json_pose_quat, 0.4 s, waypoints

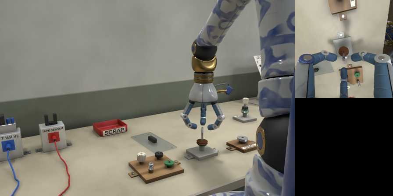R 442 -124 92, 0 0 -100, -75 66 0, 39, tips 0 -27 132, 24 14 132, -24 14 132. Base. Camera -187 387 379, 87 -44 -23, -45 -89 -3
{"arm": {"position": [0.442, -0.124, 0.092], "rotation": [0.000, -0.414, 0.910, 0.001], "gripper": 0.039, "thumb": [0.000, -0.027, 0.132], "index": [0.024, 0.014, 0.132], "middle": [-0.024, 0.014, 0.132]}, "base": [0.000, 0.000, 0.000]}

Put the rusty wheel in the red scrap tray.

{"arm": {"position": [0.442, -0.124, 0.044], "rotation": [0.000, -0.416, 0.909, -0.003]}}
